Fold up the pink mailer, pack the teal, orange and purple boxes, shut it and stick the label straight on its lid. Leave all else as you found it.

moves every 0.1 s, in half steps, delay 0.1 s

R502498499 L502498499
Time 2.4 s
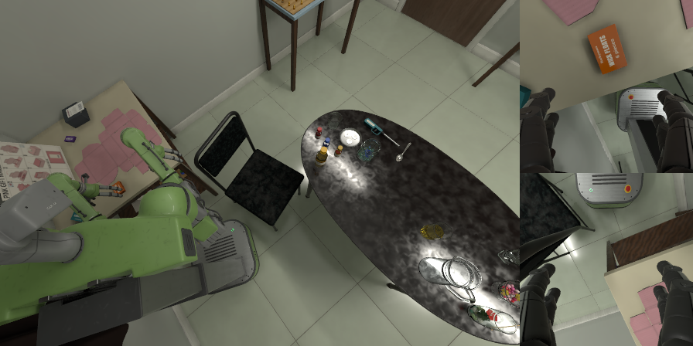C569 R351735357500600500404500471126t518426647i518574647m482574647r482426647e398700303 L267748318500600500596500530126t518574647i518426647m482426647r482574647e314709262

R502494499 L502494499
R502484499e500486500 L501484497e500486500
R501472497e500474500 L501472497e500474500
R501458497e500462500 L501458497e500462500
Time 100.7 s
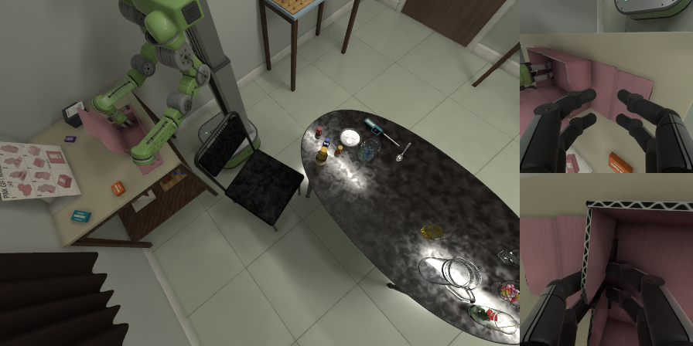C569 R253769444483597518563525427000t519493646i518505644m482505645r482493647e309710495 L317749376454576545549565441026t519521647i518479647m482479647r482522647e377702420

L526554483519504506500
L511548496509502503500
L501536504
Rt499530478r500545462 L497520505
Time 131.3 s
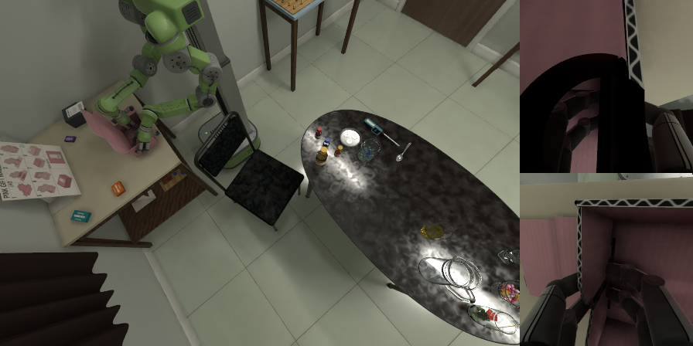C569 R260769441482597518566526429000t518493645i518505644m482504644r482493646e312710495 L288761391440564451562498422003t519511643i518492643m482492643r482510644e397727449

L501514504489502504500t499496498i500513494m500512494r500484492
L501518504489502504500t500497499i500512495m500510495r500485493
L503524503487500506500t500497499i500510496m500509496r500485494
L503528503484500508500m500508496r500487494
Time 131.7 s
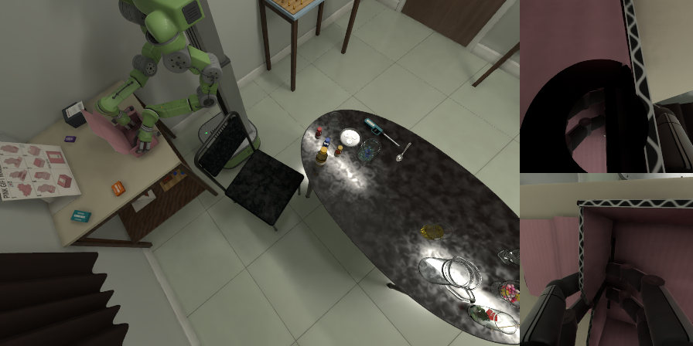C569 R260769441482597518565526429000t518493645i518505644m482504644r482493646e311710495 L288762391440561448562493422004t518512644i518491643m482493643r482513645e398728449

L503530503484502509500i500509496m500507496r500487494
Li500508497m500506497r500486494
Lt500496498m500504498
L506528498494504508500
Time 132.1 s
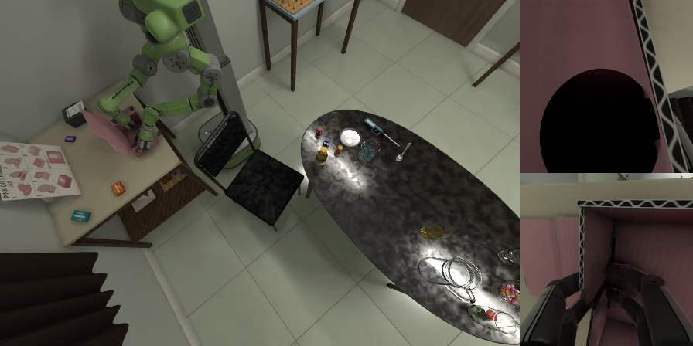C569 R260769441482597518565526429000t518493645i518505644m482504644r482493646e311710495 L288762392441558444563490423005t518514644i518493643m482495642r482516646e399729449

Li500506497r500485494
hold
hold
L505520496504506505500t500488495i500516492m500514493r500475488
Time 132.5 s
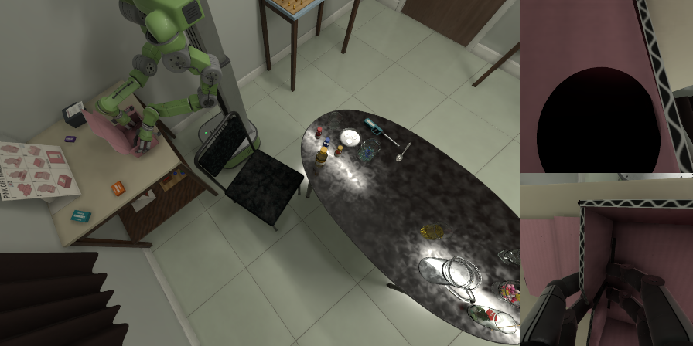C569 R260769441482597518565526429000t518493645i518505644m482504644r482493646e311710495 L288762392441557443563489423005t518514644i518493643m482495642r482516646e399729449

L504512494512504504500t500478488i500529481m500526482r500462476
L504504492518504504500t500477487i500531479m500528480r500460475
L502498493518506503500t500483491i500524485m500523486r500470483
L503496495511506503500t500495497i500509496m500509496r500491496
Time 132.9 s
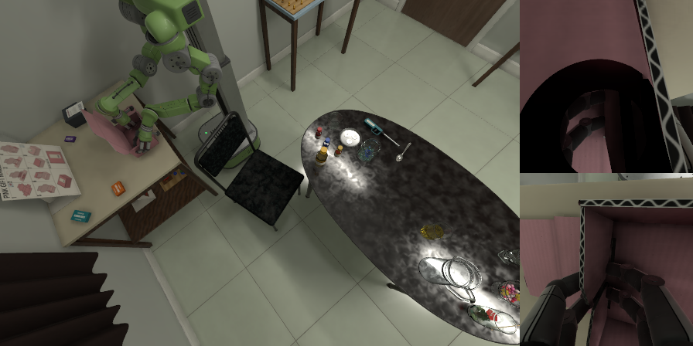C569 R260769441482597518565526429000t518493645i518505644m482504644r482493646e312710495 L288762391441563449564497423003t518512644i518493642m482494642r482512644e398728449

Rt500530479m500464475r500544464 L501496497505504503500t500501500i500499500m500501500r500503501
Lt500502500m500501500r500504501
Lt500502500i500499499m500501500r500504501
Lt500503500i500499499m500500499r500504500
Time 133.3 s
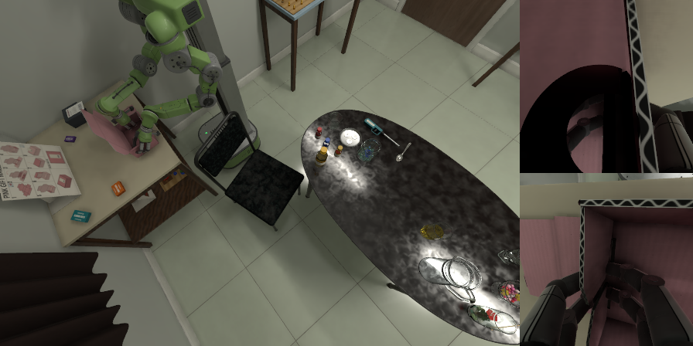C569 R260769441482597518565526429000t519493645i518505644m482504644r482493646e312710495 L289762391440564452562500421007t518514644i518490644m482491643r482514645e398727449

L499500498t500507501i500492500m500494500r500507500
Lt500511502i500484502m500484502r500510501
Li500481503m500480503r500509501
Lt500506502i500483503m500486503
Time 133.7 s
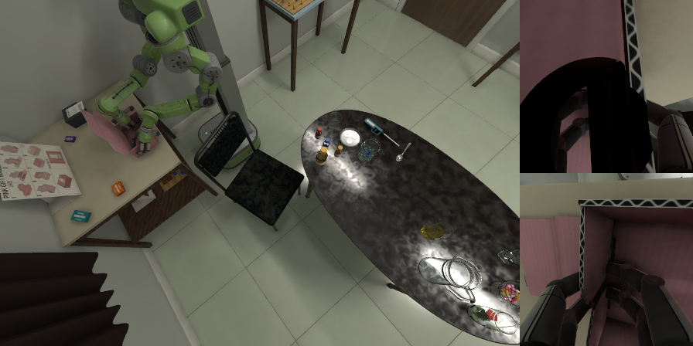C569 R260769441482597518565526429000t519493645i518505644m482504644r482493646e312710495 L289761391439564453562500421022t518521645i518483644m482485643r482521645e398727449

Lt500503501i500488502m500494502r500504501
Li500493501m500500501
Lt500501500
Li500501500
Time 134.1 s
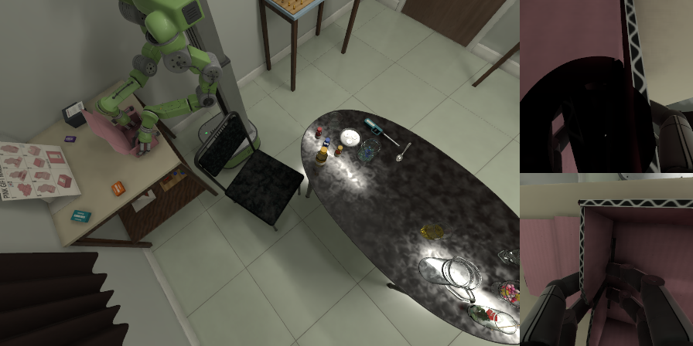C569 R260769441482597518566526429000t519493645i518505644m482504644r482493646e312710495 L289761391439564453562500421047t518527646i518464647m482472647r482527647e398727449

Li500503500
Li500505500
Li500506500
L500498500i500507500
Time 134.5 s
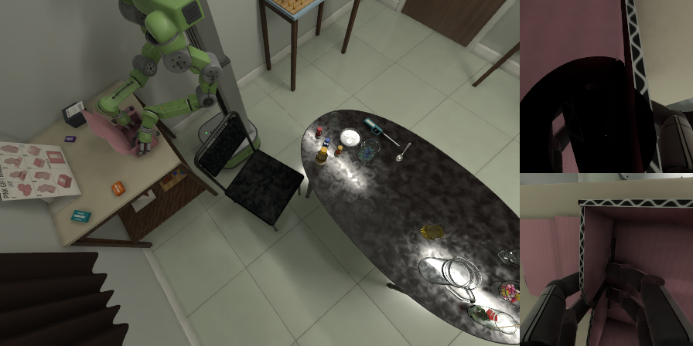C569 R260769441482597518565526429000t519493645i518505644m482504644r482493646e312710495 L289762391439564453562501421046t518527646i518465647m482472647r482528647e398727449

Li500507500
Li500507499
Li500506499
Li500506499
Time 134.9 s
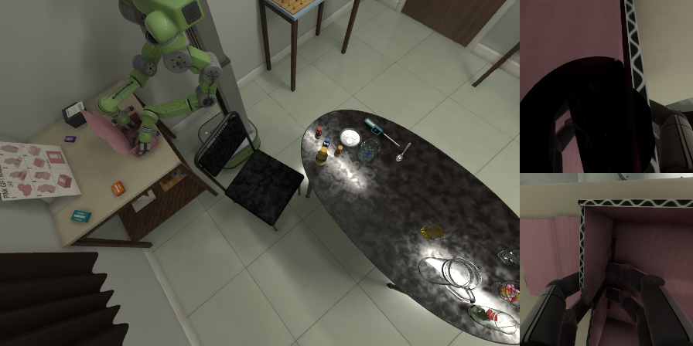C569 R260769441482597518565526429000t519493645i518505644m482504644r482493646e312710495 L289761391439564453562500421041t518527646i518470647m482472647r482528647e398727449

hold
Li500505499
hold
L500500500501500497500
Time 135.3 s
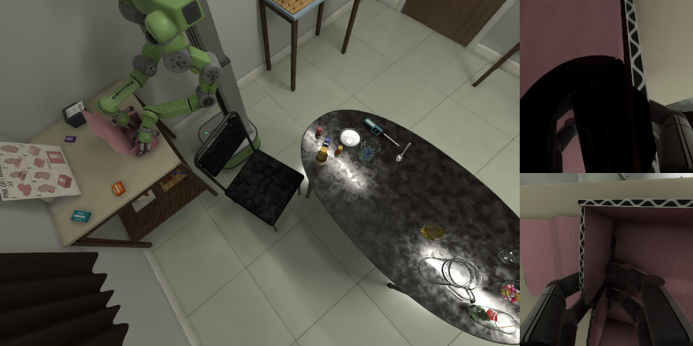C569 R260769441482597518565526429000t519493645i518505644m482504644r482493646e312710495 L289761391439564453562500421039t518527646i518472647m482472647r482528647e398727449

L503482501510500486500i500504499
L504460505523500473500
L508448510528500465500
L513450513531500460500i500502499
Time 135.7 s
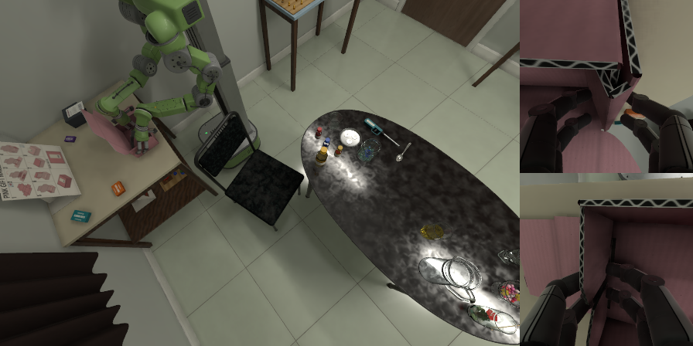C569 R260769441482597518565526429000t519493645i518505644m482504644r482493646e312710495 L290757392448575460562501422037t518527646i518474646m482472647r482528647e393725447

L521462518530500458500
L527476525531500460500
L518480523533500459500i500498501
L504478518533500459500i500497501
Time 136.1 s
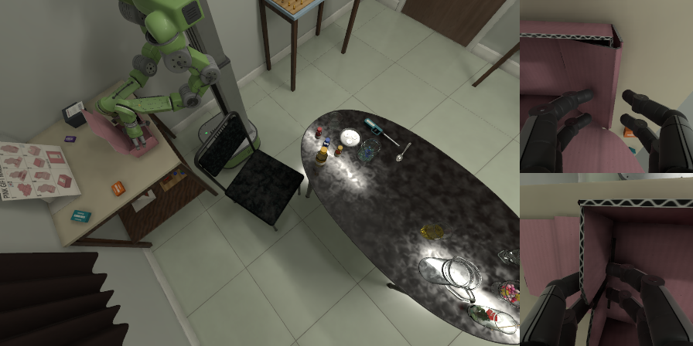C569 R260769441482597518566526429000t519493645i518505644m482504644r482493646e312710495 L295751396472593478562500422036t518527646i518476646m482472647r482528647e381717442

L480478522531500460500
L461484530530502463500
L466496524519502475500
L485510511509500489500
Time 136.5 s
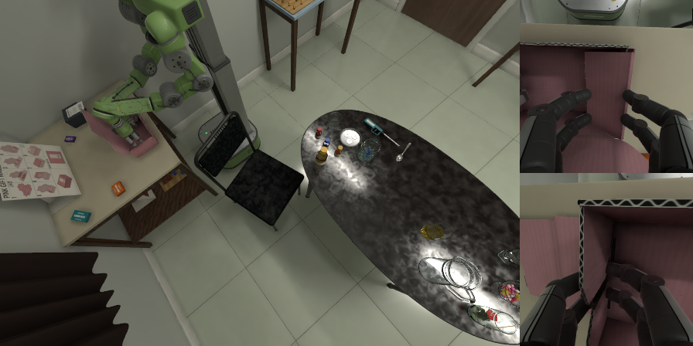C569 R260769441482597519566526429000t519493645i518505644m482504644r482493646e312710495 L291747402498600498562500421038t518527646i518473647m482472647r482528647e363703434

Rt500528481i500462472m500462471r500542467 L499524504
L503522501
L500524500
L501526502t500502501
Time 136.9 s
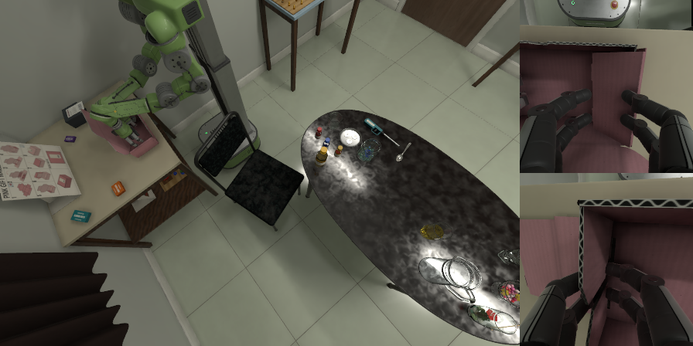C569 R260769441482597518565526429000t519493645i518505644m482504644r482493646e312710495 L290750402500600500562500422037t518526646i518473647m482472647r482527646e359702432

L503526501
L504520501t500505502r500504501
L504490499t500507502
L504456499t500508502r500506502
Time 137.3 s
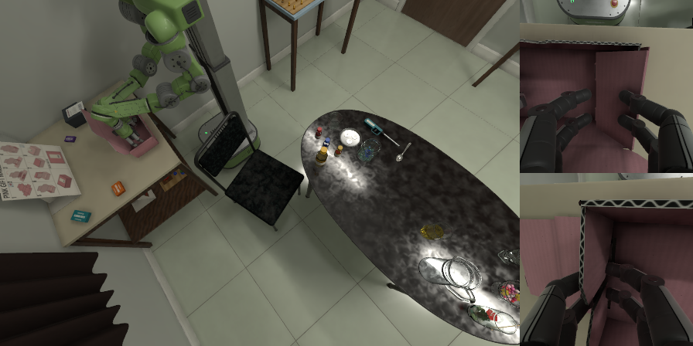C569 R260769441482597518566526429000t519493645i518505644m482504644r482493646e312710495 L290751403500600500562500422034t518523645i518473647m482472647r482524645e359703433

L503450497501500502500t500508502r500505501
Lt500501500r500501500
Lt500498500r500499500
Lt500497499
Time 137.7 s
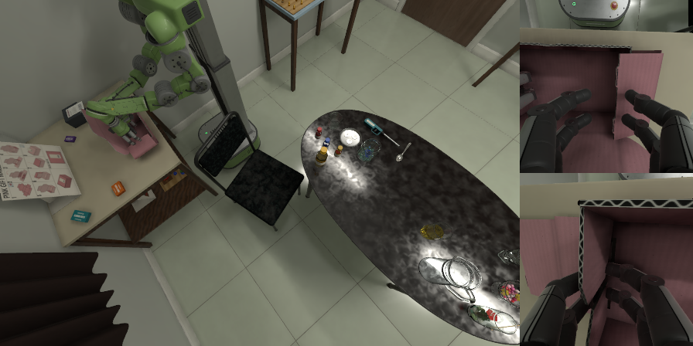C569 R260769441481597518565526429000t519493646i518505644m482504644r482493646e312710495 L290745402500600500562500422042t518531647i518473647m482472647r482529647e359699432

hold
Rt499529481i500463473m500463472r500543468
hold
L499500503
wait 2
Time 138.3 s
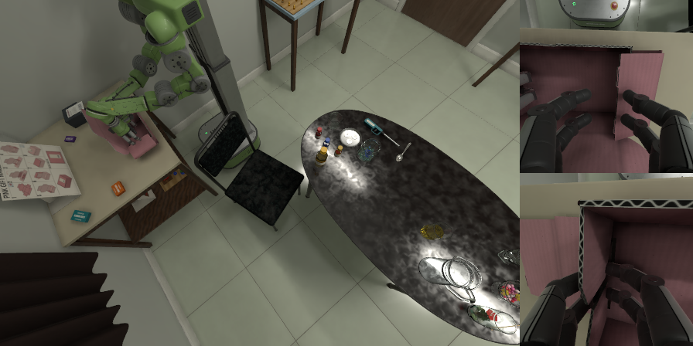C569 R260769441481596519565526429000t519493646i518505644m482504644r482493646e312710495 L290745402500600500562500422039t518528646i518473647m482472647r482528647e359699432

hold
L518478485511500509500t500504500i500495500m500495500r500504500
L537458466523500518500t500508500i500491500m500492500r500508500
L547464453532500525500i500492500
L546488449534500527500m500495500
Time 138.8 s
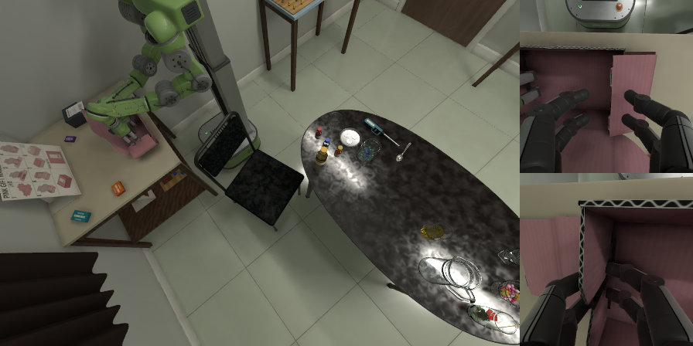C569 R260769441482597518565526429000t519493646i518505644m482504644r482493646e312710495 L294740399494600508562510422046t518532646i518469647m482469647r482531647e363697431

L542504448535500528500
L538512449537500528500
L537522452537500528500
L534530457535500528500
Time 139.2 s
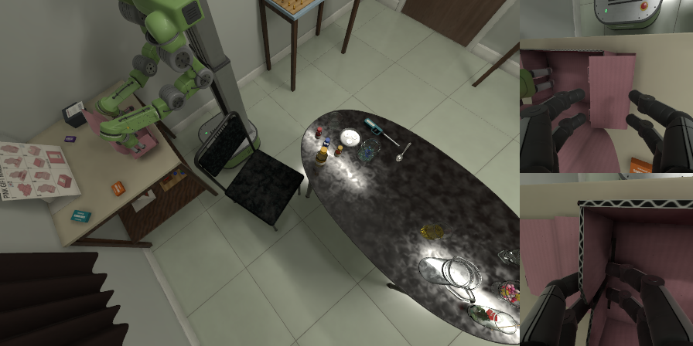C569 R260769441481596519565526429000t519493646i518505644m482504644r482493646e312710495 L301739391477593529557537427055t518536646i518465647m482465647r482536647e369698424

L530540465535500528500
L523546473535500528500
L509552489529500524500
L494550506520500516500
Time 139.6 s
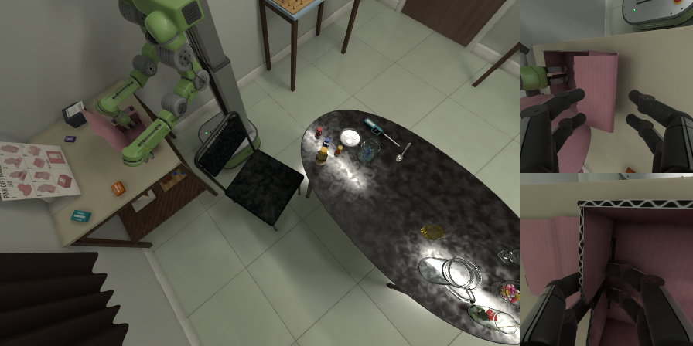C569 R260769441481596519565526429000t519493646i518505644m482504644r482493646e312710495 L307746383459575552546566441055t518536646i518464647m482464647r482536647e372701415

L480528528511500509500
L468502544
L463490548495498497500
L467488545492498494500
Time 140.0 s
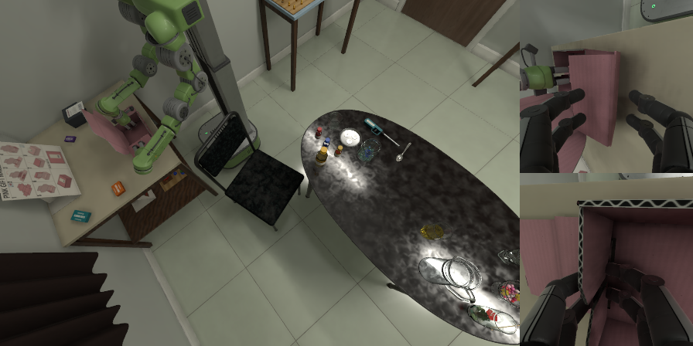C569 R260769441481596519565526429000t519493646i518505644m482504644r482493646e312710495 L304753386452562562538578451055t518536646i518464647m482464647r482536647e372705414

L471490539486500490500
L473492534480500485500
L477494531477496487500
L480496530474490492500t500502500i500497500m500497500r500502500
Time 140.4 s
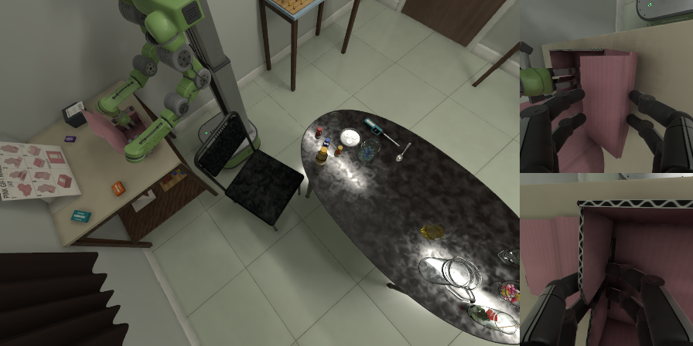C569 R260769441481596519565526429000t519493646i518505644m482504644r482493646e312710495 L298751394456571555544570444056t518536646i518464647m482464647r482536647e372706422

L484498527476488497500t500503500
L487504523480488503500t500503500i500497500m500497500r500503499
L491512518482490504500t500503500i500497500m500497500r500503500
L494520515480490504500t500501500i500499500m500499500r500501500
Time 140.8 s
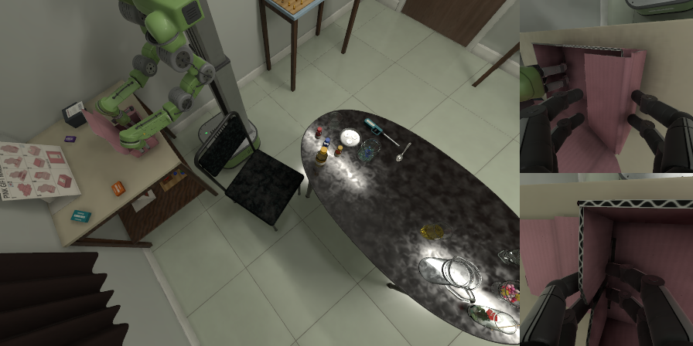C569 R260769441481596519565526429000t519493646i518505644m482504644r482493646e312710495 L295751399455581538551558436061t518540646i518462647m482462647r482538647e375708431

L495524510475490502500
L499528509472492497500t500500501i500502500m500502500r500498500
L500528506469492496500t500493500i500510499m500510499r500490499
L503524503470492497500
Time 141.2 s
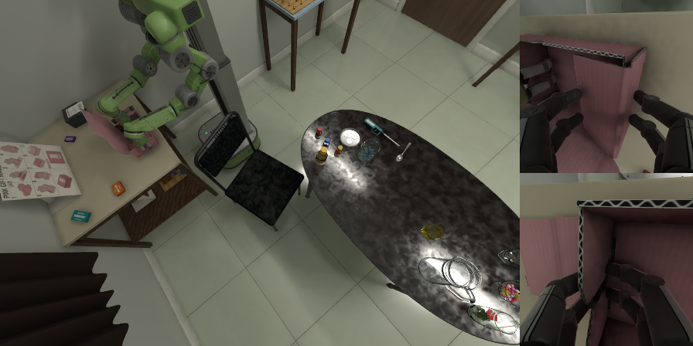C569 R260769441481596519565526429000t519493646i518505644m482504644r482493646e312710495 L294756401453586521555547431065t518542647i518461647m482461647r482539647e381712438

L505520503472492499500t500492499i500509499m500509499r500491499
L504518501473494501500t500492499i500508499m500507499r500492499
L506516500475494502500t500492499i500509499m500507499r500492499
L506512500476494504500t500492499i500510499m500509499r500491499
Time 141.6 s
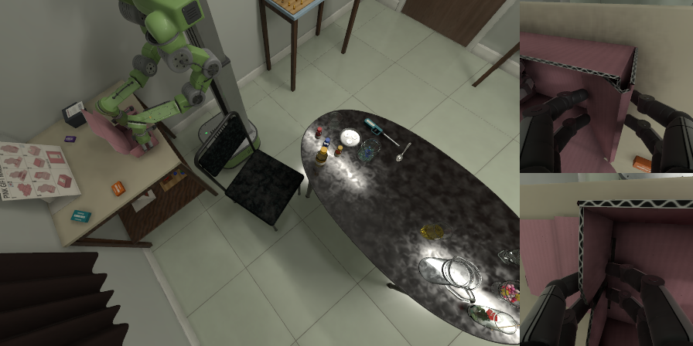C569 R260769441481596518565526429000t519493646i518505644m482504644r482493646e312710495 L295761400453588500559531425048t518534646i518470646m482472646r482530646e387716444

L506508500476496504500t500492499i500512498m500509498r500490498
L506506500478498503500t500492499i500513498m500510498r500489498
L506504498483498499500t500491499i500513497m500510498r500489498
L503500497486498496500t500491499i500513497m500510498r500488498
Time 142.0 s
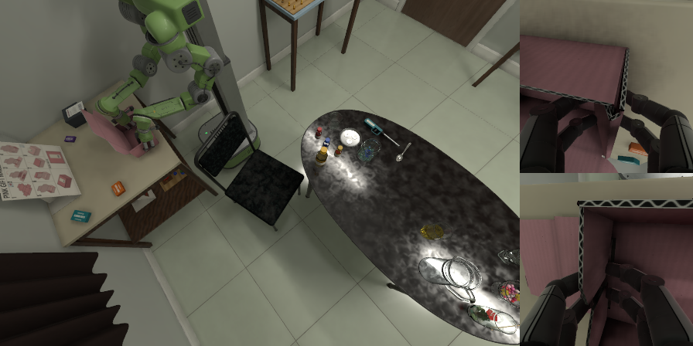C569 R260769441481597518565526429000t519493646i518505644m482504644r482493646e312710495 L296762399451586484560520423030t518525645i518478645m482482644r482521645e393718447

L503496497489500493500t500491498i500513496m500510497r500488497
L501494497489500493500t500491497i500512496m500512496r500487496
L501496497491500492500t500491497i500510497m500513495r500486495
Rt500530480i500464474m500463473r500543467 L501496497491500492500t500491498i500508498m500514495r500487496
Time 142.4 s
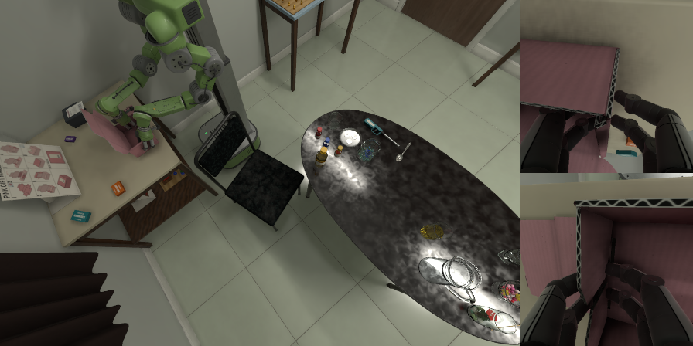C569 R260769441481597518566526429000t518493646i518505644m482504644r482492646e312710495 L297762398455586476561511422008t518515644i518491642m482490643r482512643e393718448

L501496497492500494500t500492498i500508498m500514494r500486495
L501496497492500494500t500493498i500511496m500517493r500486494
L504496499494500494500t500492497i500513495m500518491r500485493
L503498497494500496500t500492496i500514493m500519490r500483492
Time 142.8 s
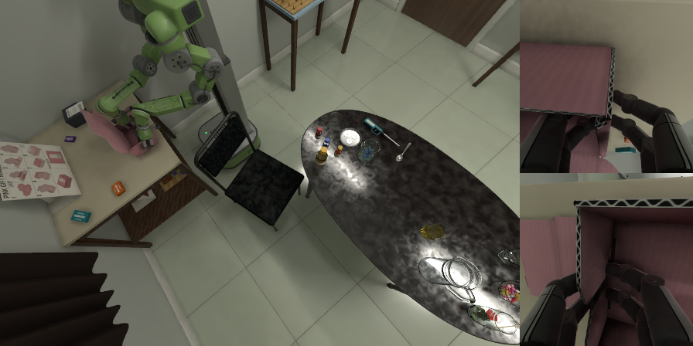C569 R260769441482597518566526429000t519493646i518505644m482504644r482492646e312710495 L297762398458586471562504421005t518512644i518491643m482490643r482510644e393718447

L502506499t500491496i500516493m500521489r500482491
L500512500i500517492m500522488r500481491
Lt500490495i500517491m500522487r500480489
Lt500489495i500518491m500523487r500478488
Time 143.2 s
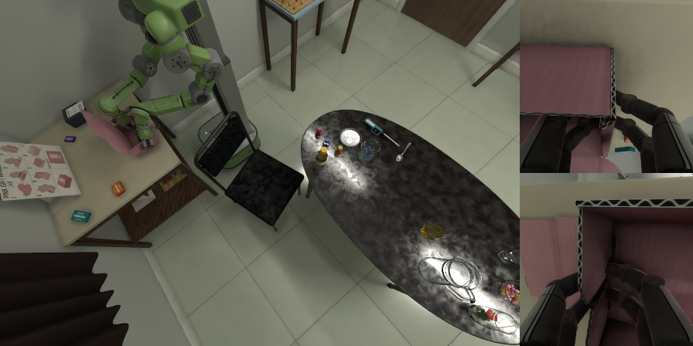C569 R260769441482597518566526429000t519493646i518505644m482504644r482493646e312710495 L297763398460586469562501421004t518511644i518491643m482491643r482511644e392718447

L501496502t500488494i500519490m500524486r500477487
L501494502i500520490m500525485r500476487
L500490500t500487493i500521489m500526484r500475486
Lt500486493m500527483r500474485
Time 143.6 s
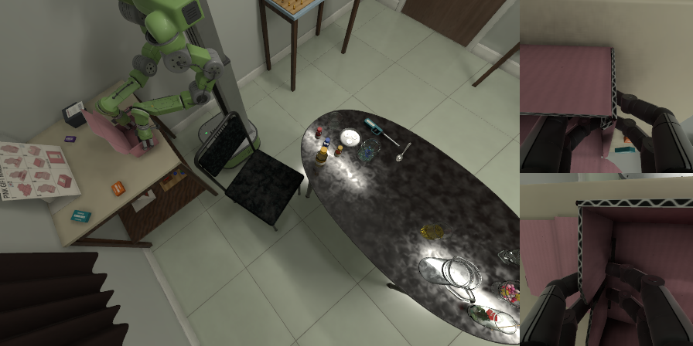C569 R260769441481597518566526429000t519493646i518505644m482504644r482493646e312710495 L297763398460586469562501421003t518511644i518492643m482492643r482511644e392718447

L502500499t500485492i500522488m500528482r500473484
L502510499i500523487m500529481r500472483
Lt500484491i500524486m500530479r500471482
Lt500483491i500525486m500531479r500470482
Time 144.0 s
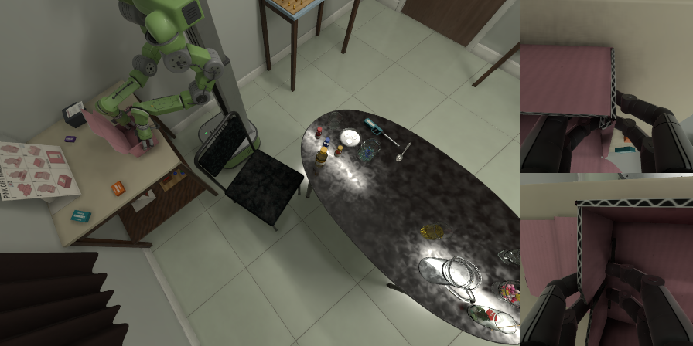C569 R260769441482597518566526429000t519493646i518505644m482504644r482493646e312710495 L297762398460586469562501421003t518511644i518492643m482492643r482511644e392718447

Li500526485m500531478r500469481
Lt500482490i500527484m500532477r500468480
Rt500523486i500471482m500471481r500535477 Lt500481489i500528483m500533475r500467478
Rt500508496i500489495m500489495r500513494
Rt500499500i500500501m500500501r500500501 Lt500480489i500529482m500534474r500466477
Rt500499500i500501500m500501500r500499500
Rt500500499i500502500m500502500
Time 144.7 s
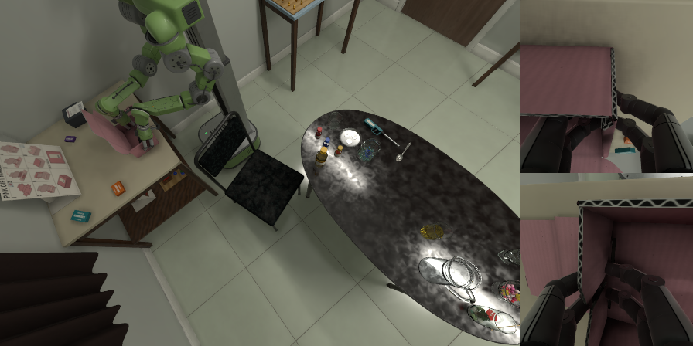C569 R260769441481597518566526429000t519491646i518505644m482504644r482491647e312710495 L297763398460586469562501421003t518511643i518492643m482492642r482511644e392718447

Rt500500499i500504500m500503500r500499499
Rt500496499i500508501m500508501r500494499
Rt499488500i500518503m500518503r500486500
Rt499480500i500528504m500528503r500479500
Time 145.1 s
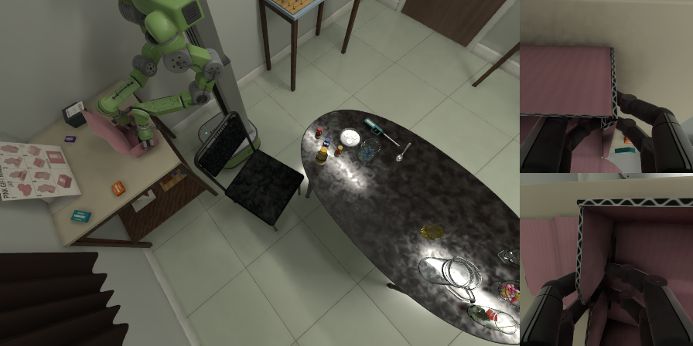C569 R259769441482596519566526429001t519488646i518505642m482505643r482489646e312710495 L297763398460586469562500421003t518511643i518492643m482492642r482511644e392718447

Rt500487500i500532504m500532504r500484500 Lt500481489i500528483m500535473
Rt500494500i500534504m500533504r500493500 L501500502500500500500
Ri500533504m500531504
Rt500501501i500532505m500531505r500502501
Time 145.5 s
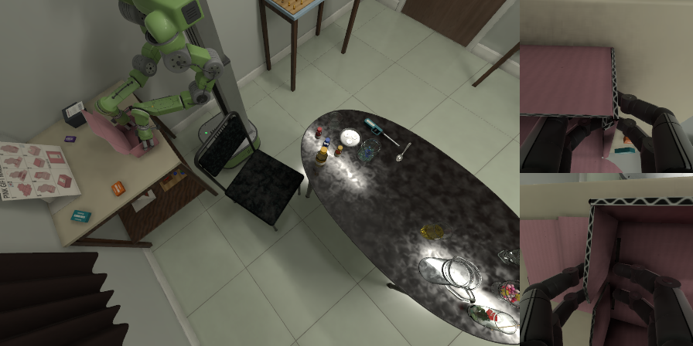C569 R259768442481596519565527429030t518471646i518518641m482517642r482470646e311710495 L298763398461587469562500422002t518511643i518492643m482493642r482511644e392718447

Ri500532506m500532505
Ri500533506m500533505
Ri500534506m500534505 Lt500480489i500527484r500465477
R511512494499500496500i500534505m500535504
